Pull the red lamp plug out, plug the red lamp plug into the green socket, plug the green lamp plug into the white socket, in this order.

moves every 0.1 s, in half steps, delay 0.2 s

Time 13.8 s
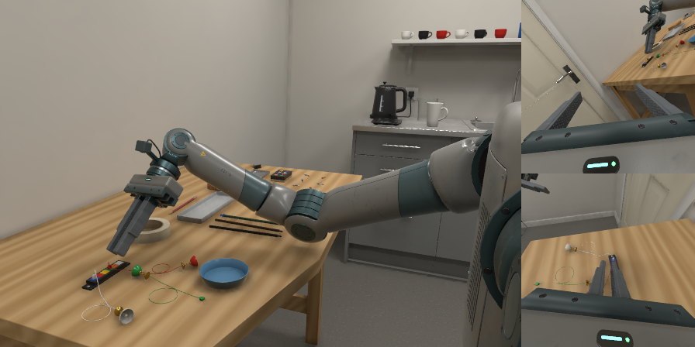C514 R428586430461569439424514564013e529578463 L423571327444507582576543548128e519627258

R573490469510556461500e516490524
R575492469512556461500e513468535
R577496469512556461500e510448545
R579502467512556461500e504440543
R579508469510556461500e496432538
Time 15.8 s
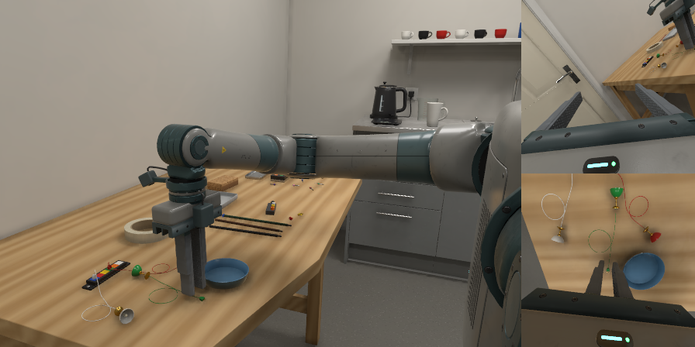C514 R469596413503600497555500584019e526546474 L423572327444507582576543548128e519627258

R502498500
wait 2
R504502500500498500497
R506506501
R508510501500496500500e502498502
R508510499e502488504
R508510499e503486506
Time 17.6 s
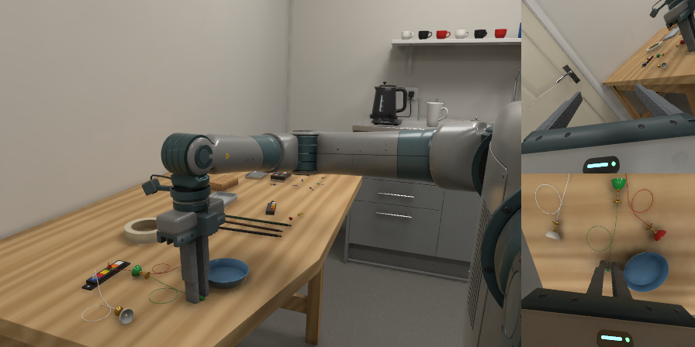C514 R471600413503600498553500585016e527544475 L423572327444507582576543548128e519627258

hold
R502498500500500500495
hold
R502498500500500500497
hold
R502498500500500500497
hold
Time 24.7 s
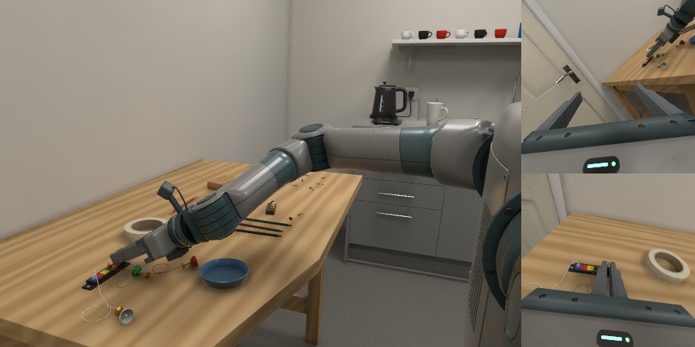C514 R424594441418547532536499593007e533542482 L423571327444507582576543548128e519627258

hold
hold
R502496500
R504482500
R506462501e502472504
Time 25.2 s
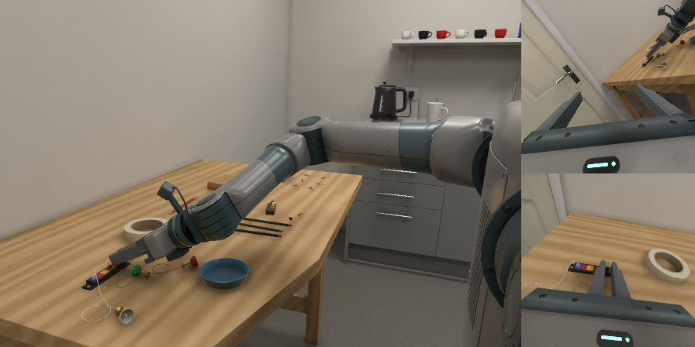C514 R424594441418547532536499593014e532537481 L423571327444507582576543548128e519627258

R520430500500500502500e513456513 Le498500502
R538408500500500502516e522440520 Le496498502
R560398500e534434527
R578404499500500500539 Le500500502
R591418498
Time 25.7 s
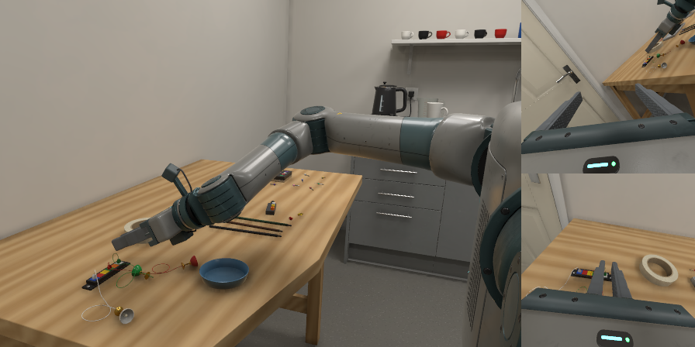C514 R427583441418547532536500593029e534531483 L423571327444507582576543548128e519627258

R595434499500500500525
R586448500e544468526
R570460500e534474519
R546478498e519482510
hold
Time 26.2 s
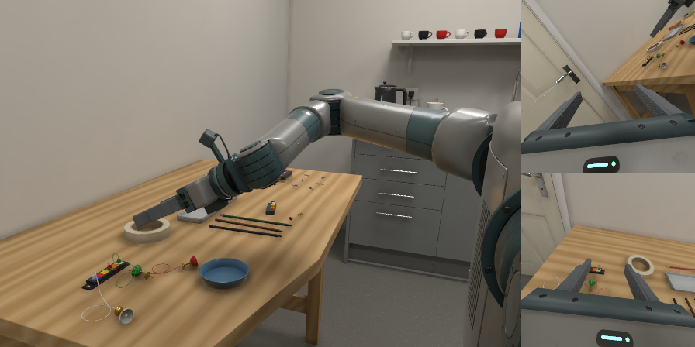C514 R446568441417546532536500593080e545520490 L423571327444507582576543548128e519627258

hold
hold
hold
hold
hold
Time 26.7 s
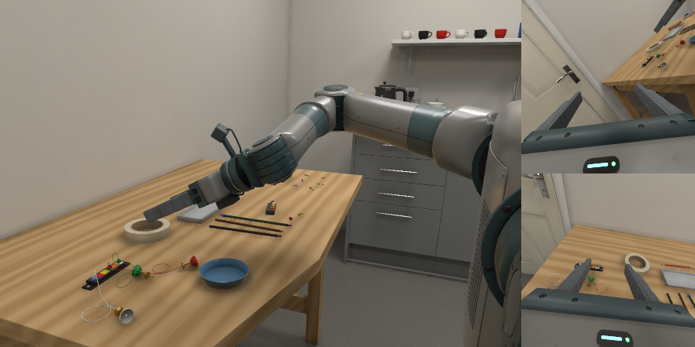C514 R449567440418547532536500593080e546519491 L423571327444507582576543548128e519627258

hold
R502498500
hold
hold
hold
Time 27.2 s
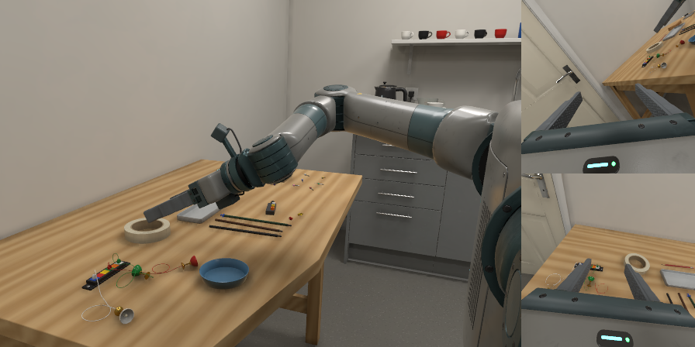C514 R449567440417547532536500593080e546519491 L423571327444507582576543548128e519627258

done
